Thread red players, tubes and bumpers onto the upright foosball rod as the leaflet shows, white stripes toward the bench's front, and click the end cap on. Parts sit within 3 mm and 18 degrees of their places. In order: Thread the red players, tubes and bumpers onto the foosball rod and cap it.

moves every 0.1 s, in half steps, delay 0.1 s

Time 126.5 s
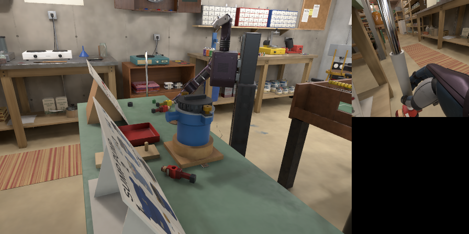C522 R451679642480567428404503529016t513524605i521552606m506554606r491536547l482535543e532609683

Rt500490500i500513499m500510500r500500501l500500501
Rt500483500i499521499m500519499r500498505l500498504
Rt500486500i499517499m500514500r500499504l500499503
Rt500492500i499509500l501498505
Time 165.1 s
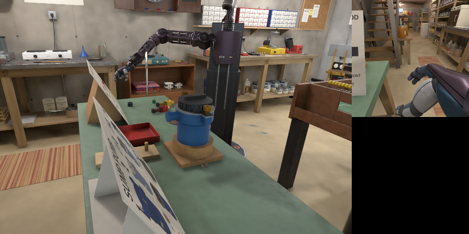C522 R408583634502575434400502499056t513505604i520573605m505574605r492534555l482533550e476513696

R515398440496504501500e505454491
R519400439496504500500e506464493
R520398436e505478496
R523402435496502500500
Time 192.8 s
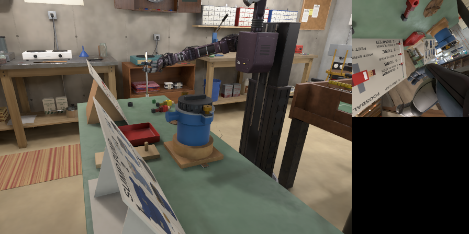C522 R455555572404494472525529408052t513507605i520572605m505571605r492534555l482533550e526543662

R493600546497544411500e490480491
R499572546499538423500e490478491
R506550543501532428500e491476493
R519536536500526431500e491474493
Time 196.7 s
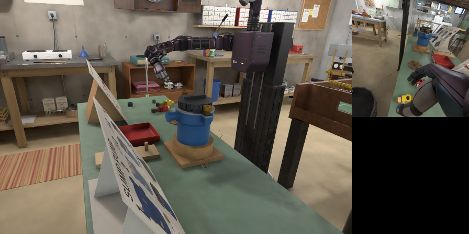C522 R487572586549587506512500401052t513507605i520572605m505571605r492534555l482533550e508525650

B528459574
B529458577
B530457578
B529459576
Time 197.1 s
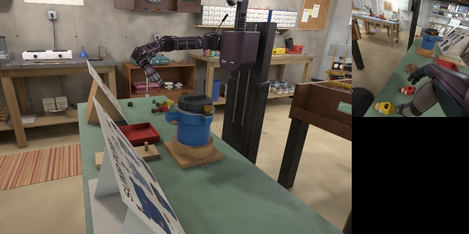C522 R476573568547587516533500406052t513507605i520572605m505571605r492534555l482533550e483525635

B526462570
B523466563
B519471553
B515477541
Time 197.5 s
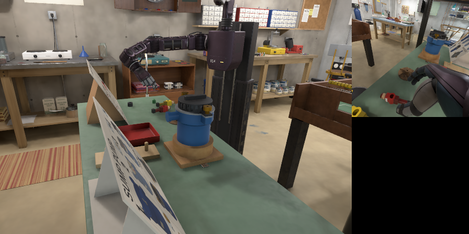C522 R469573550543587525550500413052t513507605i520572605m505571605r492534555l482533550e462525615

B510484528
B505492514
hold
hold
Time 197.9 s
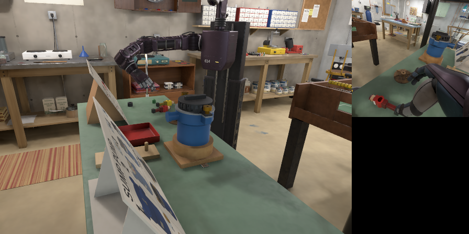C522 R467573539540587530559500419052t513507605i520572605m505571605r492534555l482533550e454525605

hold
hold
R506514504
R514530507
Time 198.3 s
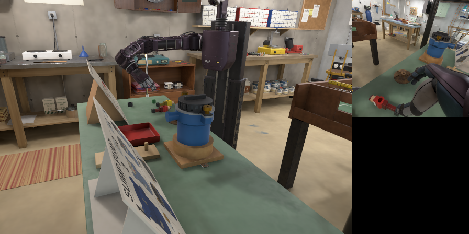C522 R467573539540587530559500419052t513507605i520572605m505571605r492534555l482533550e455525605

R520548513
R523558514
R523558514
R520550513
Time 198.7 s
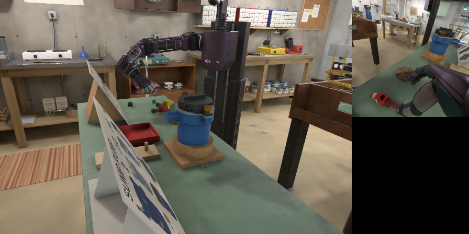C522 R470581541540587530559500419052t513507605i520572605m505571605r492534555l482533550e454529607

R515536511500500500500
R512524508
R508512503
hold
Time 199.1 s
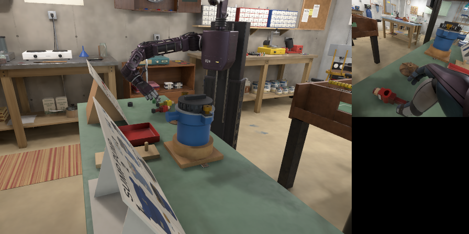C522 R473589543540586530559500419052t513507605i520572605m505571605r492534555l482533550e455533609

hold
hold
R512516504500498500500t500505500i500495500m500495500e501502497
R522534511500496500500
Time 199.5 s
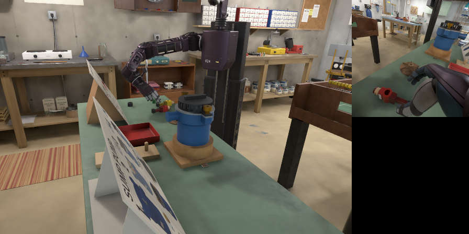C522 R474590544540587530559500419052t513507605i520572605m505571605r492534555l482533550e455534609

R530546516i500495500
R531548518500498500500t500504500i500495500m500495500
R526542516t500504500i500495500m500495500
R520530513t500504500i500495500
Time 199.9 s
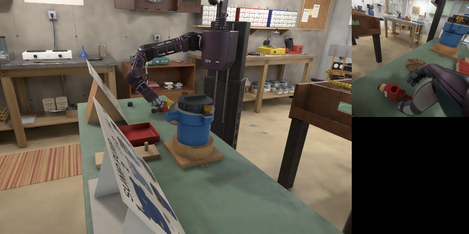C522 R479600547540586531561500421040t513512605i520565605m505565605r492534555l482533550e455537610

R511516506t500504500i500495500m500495500
Rt500504500i500496500m500496500
Rt500504500i500495500m500496500
Rt500505500i500496500m500496500
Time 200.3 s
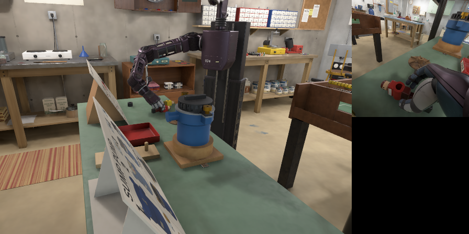C522 R481603548540586531561500421030t513517605i520559605m505559605r492534555l482533550e455539611

R503498501t500505500i500496500m500496500
Rt500505500i500495500m500496500
Rt500505500m500496500
Rt500505500i500495500m500496500
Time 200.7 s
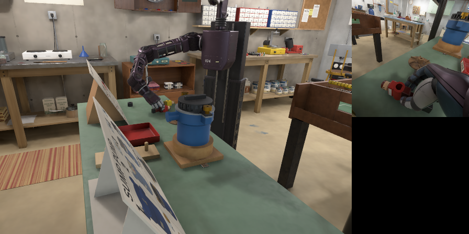C522 R481603548540586531561500421019t513522605i520554605m505555605r492534555l482533550e455539611

Rt500505500i500495500m500496500
Rt499500500i500500499m500495500
Rt500509498i499497499m500497499r500500499
R503496501t501518494i499493497m499494497r500500498l500500498
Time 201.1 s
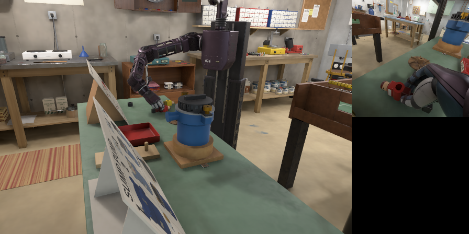C522 R481603548540586531561500421016t513523605i520552605m505551606r492534555l482533550e455539611

R503482501t502525490i498490496m499492495l501500498
R502460499t502523491i498489496m499490495r500500497
R498434494500502500500i498488496m500489495l501500498e490462513
R494416491500506500500r500500498e488452513
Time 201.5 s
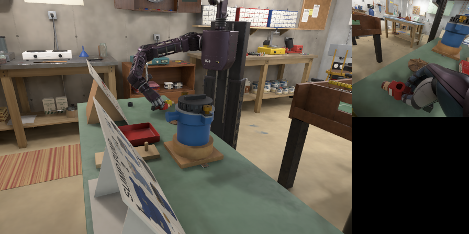C522 R481598548540586531561500421013t513527604i519552605m505552605r492534553l483533548e455538612

R487402488500512500500r500500498l500500498
R481398484500518500500
R474396483500526500500r500500498l500500498
R469400482500530500500
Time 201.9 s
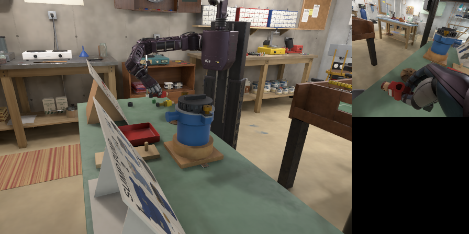C522 R477578545543587526553500415013t513527604i520552605m506552605r492534551l483533546e452528615

R468408485500534500500r500500498l500501498e493454526
R468418489500536500500
R469426493500536500500
R470432495500536500500t503522492r500501499l500501499
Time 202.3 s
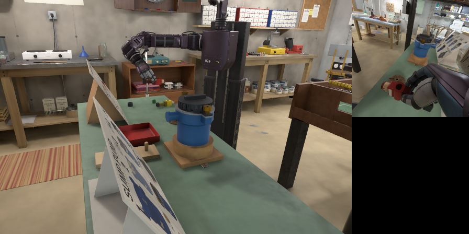C522 R470560541548587515531500405013t513527604i520552605m506552605r492534549l482534544e451519620

R470434495500538500500
R469434497500538500500
R472434500500536500500
R472432500500536500500t503522491r499501499l500501500e504466526
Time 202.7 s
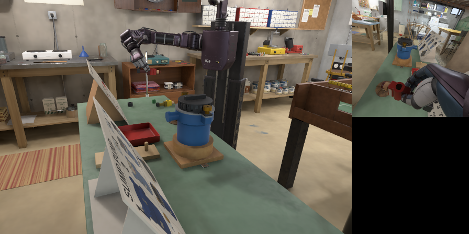C522 R464547540550586503505500400013t513526605i520551605m506552605r492534548l482534543e451514627

R474426500500536500500
R475422501500536500500
R482426503501532502500
R486434503501526502500
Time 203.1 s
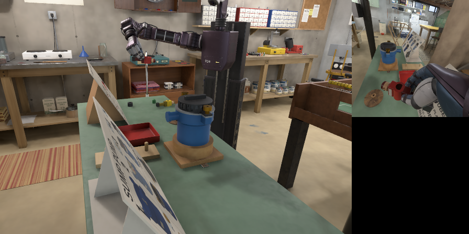C522 R458533540550586490481500402013t513527604i520552605m506552605r491535547l482535543e452507631

R498450505500518500500
R505468507500510500500
R507484506498506501500
hold
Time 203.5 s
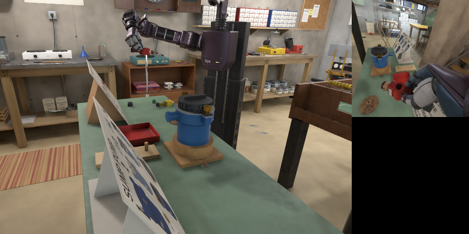C522 R457524541548587485469500405013t513527604i520552605m506552605r491535547l482535543e453504634

R503498501500500500500
hold
hold
B500500498
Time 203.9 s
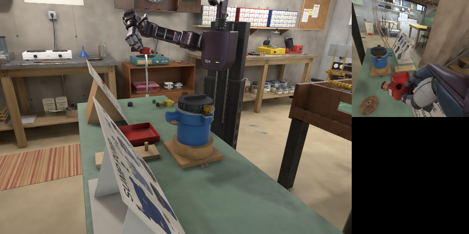C522 R457524541548586484469500405013t513527604i520552605m506552605r491535547l482535543e453503634

B500501490
B500501479
B500502468
B501502458
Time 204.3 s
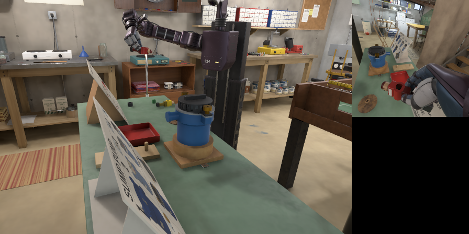C522 R454524546547587483465500406013t513527604i520552605m506552605r491535547l482535543e454503638

B501503449
B501504440
B500504433
B500504426
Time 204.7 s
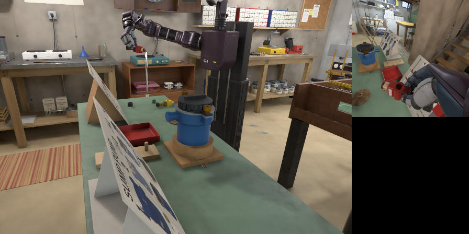C522 R445524564544586475451500413013t513527604i520552605m506552605r491535547l482535543e458503653

B501504423
B501505419
B501505418
B501505418
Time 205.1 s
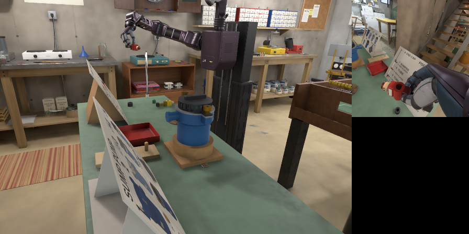C522 R436524593537586466432500426013t513527604i520552605m506552605r491535547l482535543e470504677

B501505419
B501505423
B501504429
B501504434
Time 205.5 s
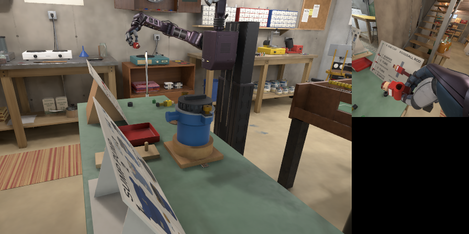C522 R435524624528586458417500444013t513527604i520552605m506552605r491535547l482535543e487504697

B500503442
B500503450
B500502460
B500502471
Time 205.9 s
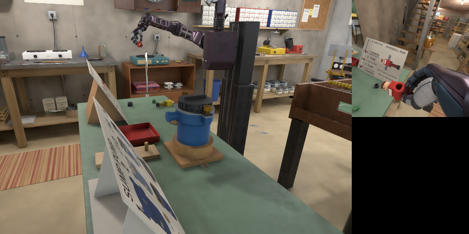C522 R439524645521586454409500458013t513527604i520552605m506552605r491535547l482535543e503504710

B500501482
B500501492
hold
hold
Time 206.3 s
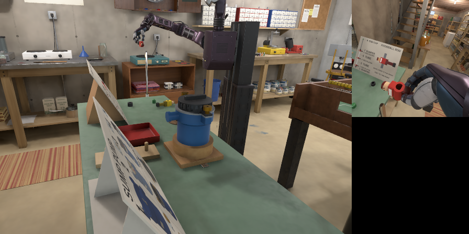C522 R440524651519586453407500463013t513527604i520552605m506552605r491535547l482535543e509504714

hold
hold
R520500490498500501500
R536500481496500501500
R545504478494500500500
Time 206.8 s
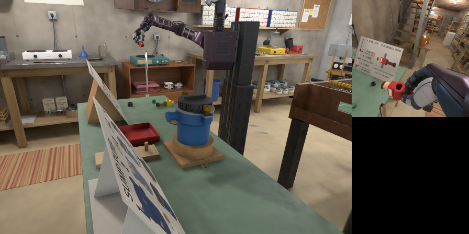C522 R441524650519586453407500462013t513527604i520552605m506552605r491535547l482535543e509504714

R542512481492498501500
R527522487t503521492m499488495r500501499
R512528493
R503532497
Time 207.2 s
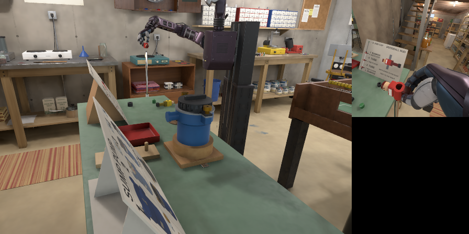C522 R449526647518584449408497462013t513526604i520552605m506552605r491535547l482535543e514506718

R501532497
R501532497
R501534497
R501546497
